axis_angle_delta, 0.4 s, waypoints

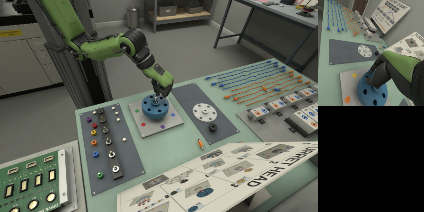R 510 -108 941, 0 0 -100, 99 16 0, 6, tips 15 31 124, 16 59 126, 7 45 63, -10 42 56. Base. Camera 701 -514 1365, -30 60 -74, 87 49 5

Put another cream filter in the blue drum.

position: -0.7 -3.8 3.6; rotation: 0.18 0.04 -0.98 10.0; gripper: 0.8; thumb: 0.0 -0.1 0.0; index: -0.1 0.4 0.0; middle: 0.0 -0.2 0.6; ring: 0.0 -0.1 0.5
base: 0.0 0.0 0.0
